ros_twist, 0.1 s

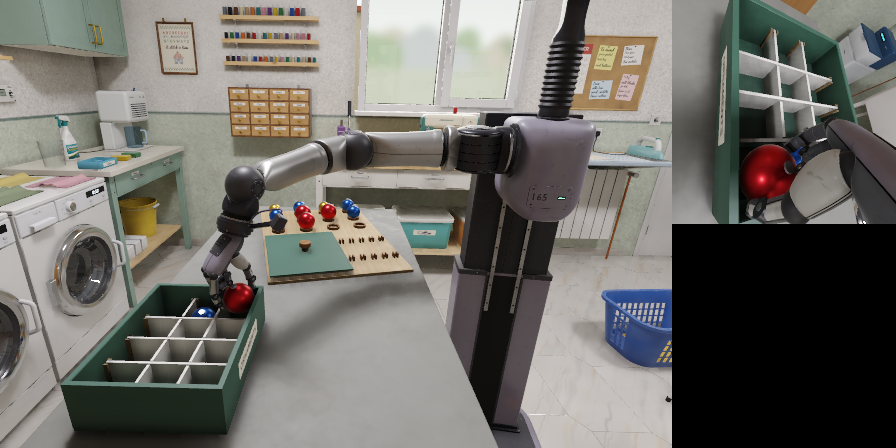R 411 -613 960, -20 20 -96, 76 -59 -28, 34, tips 12 6 104, 13 69 106, 5 37 58, -8 35 51. Base. Camera 969 -345 1315, -93 -14 -34, -16 99 2

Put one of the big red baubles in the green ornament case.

twist: {linear: {x: -0.002, y: -0.001, z: -0.045}, angular: {x: 0.00, y: 0.00, z: 0.00}}
gripper: {position: 0.019}
thumb: {thumb_x: 0.000, thumb_y: 0.000, thumb_z: 0.000}
index: {index_x: 0.006, index_y: 0.009, index_z: 0.001}
middle: {middle_x: 0.000, middle_y: 0.000, middle_z: 0.000}
ring: {ring_x: 0.000, ring_y: 0.000, ring_z: 0.000}
cmd_vel: {linear: {x: 0.000, y: 0.000}, angular: {z: 0.00}}
